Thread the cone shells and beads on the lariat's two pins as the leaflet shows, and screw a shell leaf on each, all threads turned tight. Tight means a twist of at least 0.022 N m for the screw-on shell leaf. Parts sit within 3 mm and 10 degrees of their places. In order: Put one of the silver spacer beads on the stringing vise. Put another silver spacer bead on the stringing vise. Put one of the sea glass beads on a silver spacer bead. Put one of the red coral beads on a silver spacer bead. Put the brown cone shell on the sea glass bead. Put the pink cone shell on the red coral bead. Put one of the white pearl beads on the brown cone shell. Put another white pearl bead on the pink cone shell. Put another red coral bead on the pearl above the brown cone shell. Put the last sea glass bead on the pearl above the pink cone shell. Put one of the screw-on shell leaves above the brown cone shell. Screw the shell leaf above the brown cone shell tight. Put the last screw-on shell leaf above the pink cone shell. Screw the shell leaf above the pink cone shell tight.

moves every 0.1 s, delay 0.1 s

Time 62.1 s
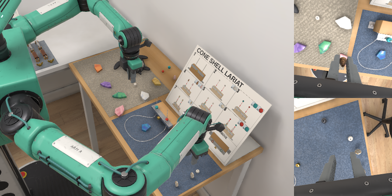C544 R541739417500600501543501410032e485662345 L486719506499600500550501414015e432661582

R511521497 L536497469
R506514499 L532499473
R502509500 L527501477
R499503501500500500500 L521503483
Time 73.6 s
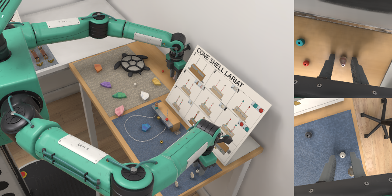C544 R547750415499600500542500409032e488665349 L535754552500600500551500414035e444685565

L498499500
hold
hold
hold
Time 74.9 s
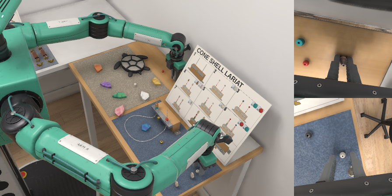C544 R547750415499600499542500409032e488665349 L535754551500600500551500414015e444685565

L493473496
L488463491
L483458485
L479459478
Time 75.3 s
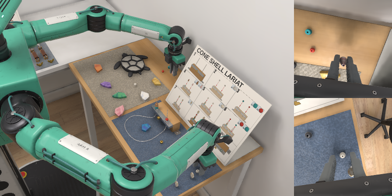C544 R547750415499600499542500409032e488665349 L532741548500600501551500414015e442679570

L476463472
L474466468
L475471464
L475474461
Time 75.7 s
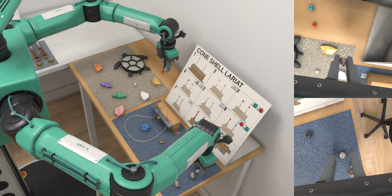C544 R547750415499600500542500409032e488665349 L522726536500600501551500414015e438670576

L476478457
L478481456
L480485454
L482487452
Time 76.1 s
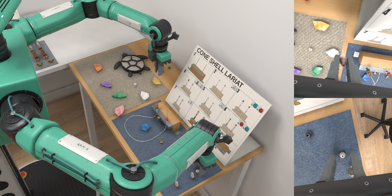C544 R547750415499600500542500409032e488665349 L512717516500600501551500414015e438664574

L485491451
L489494451
L494497450
L499500450
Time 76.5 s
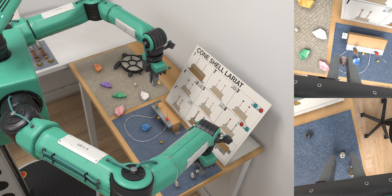C544 R547750415499600499542500409032e488665349 L507713494500600501551501414015e443661564

L506503452
L512506457
L518508468
L522509479
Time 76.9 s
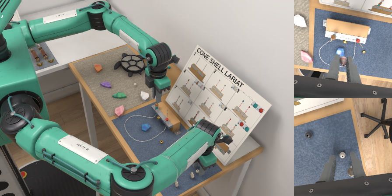C544 R547750415499600500542500409032e488665349 L511715474499600501551501414015e450662547

L520509489
L517509496
L511506500
L505504501
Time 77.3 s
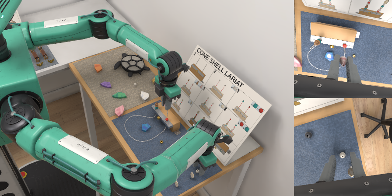C544 R547750415499600499542500409032e488665349 L520720469499600500551501414015e453665535

L501502501
hold
hold
L499499501
L499501501
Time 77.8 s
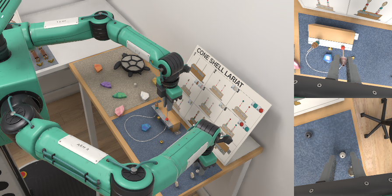C544 R547749415499600500542500409032e488665349 L521721469500600500551500414015e454666534

L498503500
L498503500
L499503501
L499503501
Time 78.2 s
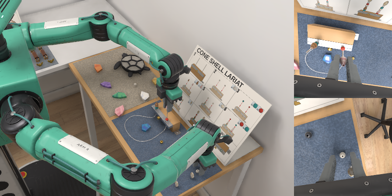C544 R547750415499600500542500409032e488665349 L521722469500600500551500414015e454667534

L498503501
L498502501
L499502501
L499501500
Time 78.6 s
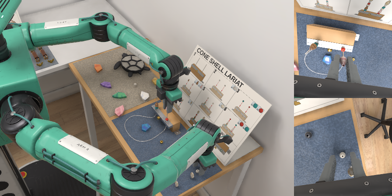C544 R547750415499600499542500409032e488665349 L521724469500600500551500414015e454667534

hold
hold
L499503501
L499507501
L499514501
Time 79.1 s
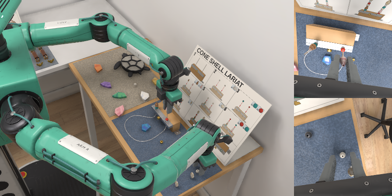C544 R547749415499600500542500409032e488665349 L521725469500600500551500414015e454668534

L499519501
L499520500
L499516500
L499511501
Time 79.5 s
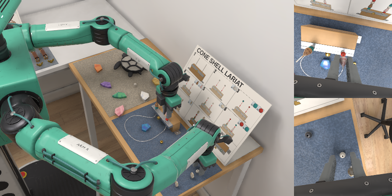C544 R547750415499600500542500409032e488665349 L521733469500600500551501414015e454672534

L499506501
L499502501
hold
hold
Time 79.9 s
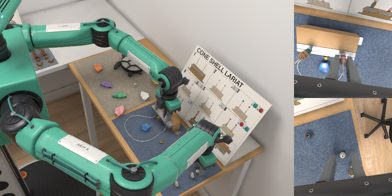C544 R547750415499600499542500409032e488665349 L521736469500600500551500414015e454674534

L499499500500500500518
hold
hold
hold
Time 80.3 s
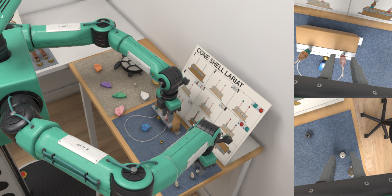C544 R547750415499600499542500409032e488665349 L521737469499600500551501414033e454674534

L498496501
L498490501
L498480501
L498468500
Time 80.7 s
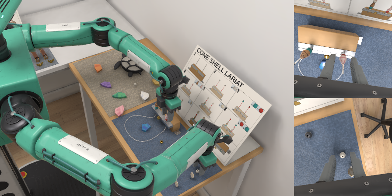C544 R547750415499600499542500409032e488665349 L521734469499600500551501414033e454673534

L496462505
L491461515
L485471527
L480485538
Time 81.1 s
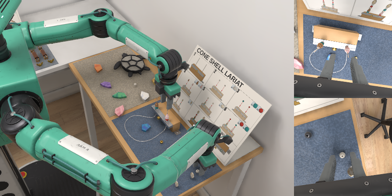C544 R547750415499600500542500409032e488665349 L518718474500600500551500414033e453665538

L478496544e485495546
L477503545
L476508544
L476512544
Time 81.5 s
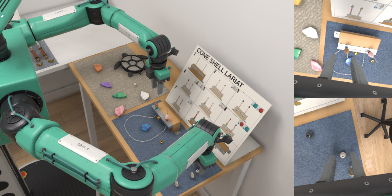C544 R547749415499600499542500409032e488665349 L509717493500600500551500414033e446662558

L477514544500500500500
L478516543
L478518542
L478519542
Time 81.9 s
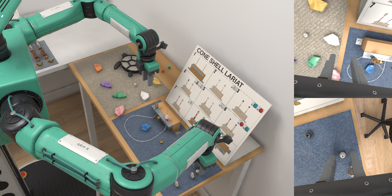C544 R547749415499600500542500409032e488665349 L500724512501600500551500414033e436665577

L478521541
L479524539
L481527536
L484528531
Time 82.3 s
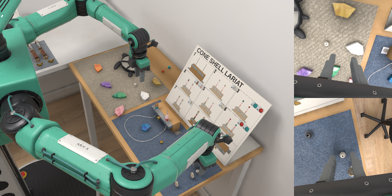C544 R547749415499600500542500409032e488665349 L491734530500600500551500414033e425671592

L487528524
L491526516
L495520508e496508503
L498512504e500503500
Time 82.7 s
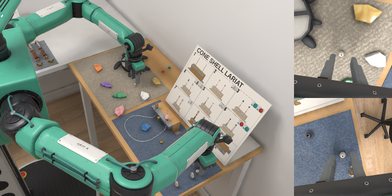C544 R547750415499600499542500409032e488665349 L486747539500600500551500414033e417677599

L499506501
hold
L498500500
hold
hold
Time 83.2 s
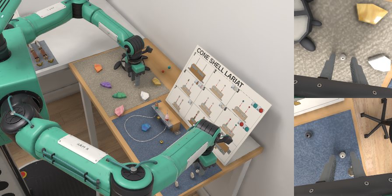C544 R547749415499600500542500409032e488665349 L486749539500600500551500414033e416678599

L499500500
L498502500
L498503500
L498504500
L499504500
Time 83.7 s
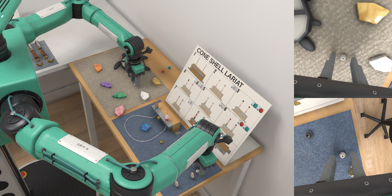C544 R547750415499600500542500409032e488665349 L486750539500600500551500414033e416679599

L499504500
L499504500
L499504501
L499504501
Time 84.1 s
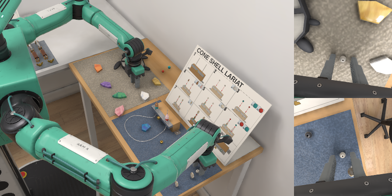C544 R547750415499600499542500409032e488665349 L486753539500600500551500414033e417680599

L499504501
L499504500
L499499500
hold
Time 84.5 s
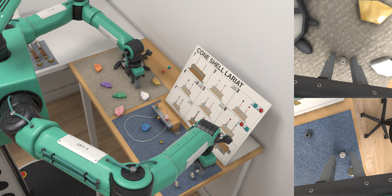C544 R547749415499600500542500409032e488665349 L486754539500600500551500414033e417681598

hold
hold
hold
hold
L499499501500500500467
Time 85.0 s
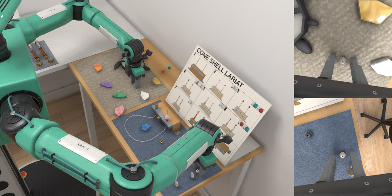C544 R547749415499600499542500409032e488665349 L486754539500600500551500414033e417681598

hold
hold
hold
L499498500
L499493500
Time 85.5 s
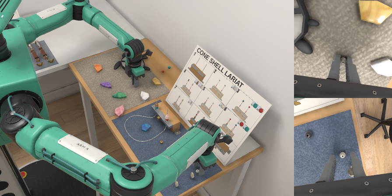C544 R547750415499600499542500409032e488665349 L486754539500600500551500414012e417681598

L499485499
L501473496
L503464490
L507461482
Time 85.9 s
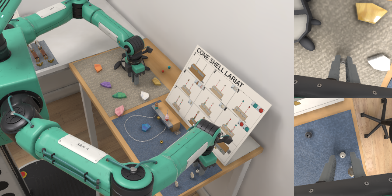C544 R547750415499600499542500409032e488665349 L486747538500600500551500414012e417677598

L510462475
L514465469
L516470465
L516475462
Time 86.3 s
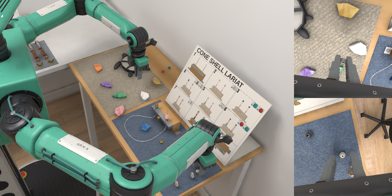C544 R547750415499600499542500409032e488665349 L491731528500600500551500414012e424670592

L517478460
L518481459e526488465
L518485460
L518489461
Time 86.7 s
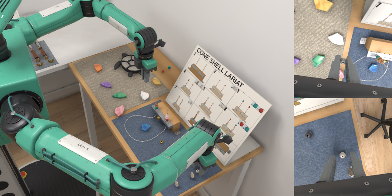C544 R547750415499600499542500409032e488665349 L499721510499600500551501414012e436664577

L516492464
L514496468
L511499474
L508503480
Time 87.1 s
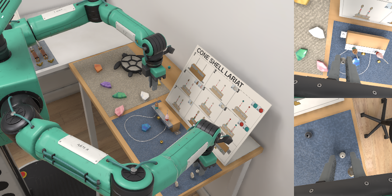C544 R547750415499600500542500409032e488665349 L507718493499600501551501414012e445663562

L506506486
L503506493
L500504497
hold
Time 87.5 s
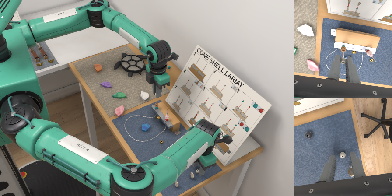C544 R547750415499600499542500409032e488665349 L510720486500600500551500414012e448664555

hold
hold
L499500501
L499502501
L499502501
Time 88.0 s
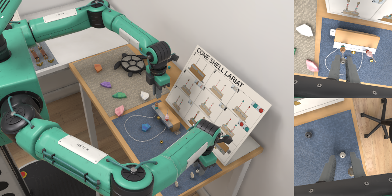C544 R547749415499600500542500409032e488665349 L511721486500600500551500414012e448664555

L498502501
L498502501
L499503501
L499503500
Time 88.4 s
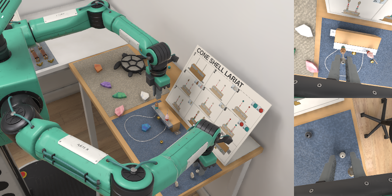C544 R547750415499600499542500409032e488665349 L510722487500600500551500414012e448665555

L498503500
L498503500
L499503501
hold
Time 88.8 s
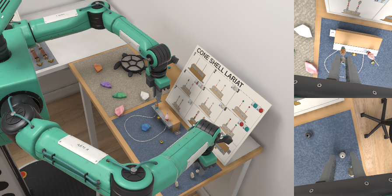C544 R547750415499600500542500409032e488665349 L511724486500600500551500414012e448666555

hold
L498502500
L498506500
L499510501
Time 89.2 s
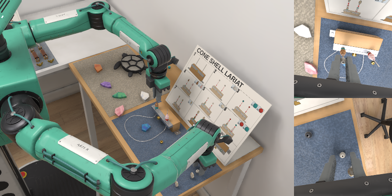C544 R547750415499600500542500409032e488665349 L511725486500600500551500414012e448667555

L499511501
L499508500
L498505500
hold
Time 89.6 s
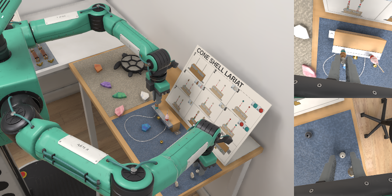C544 R547750415499600499542500409032e488665349 L511730486500600500551500414012e448669555

L499500501
hold
hold
hold
